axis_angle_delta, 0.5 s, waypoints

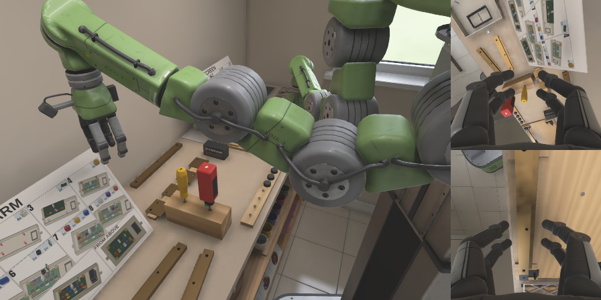R 100 -607 65, 0 0 -100, 93 -37 0, 54, tips 18 -35 146, 18 35 147, -18 35 147, -18 -34 147. L 634 -19 336, 0 0 -100, 66 -75 0, 39, tips 18 27 147, 18 -27 147, -18 -27 147, -18 27 147. Base. Camera 353 486 676, 4 -83 -56, -100 -3 -3

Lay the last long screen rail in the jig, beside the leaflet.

right position: 8.0 3.4 1.6; rotation: 0.00 -0.01 1.00 32.5; gripper: 10.0; thumb: 0.0 -2.3 0.0; index: 0.0 2.3 0.0; middle: 0.0 2.3 -0.1; ring: 0.0 -2.4 0.0
left position: 0.0 0.0 0.0; rotation: -0.84 -0.54 -0.04 0.1; gripper: 3.9; index: 0.0 0.0 0.0; middle: 0.0 0.0 0.0; ring: 0.0 0.0 0.0
base: 0.0 0.0 0.0
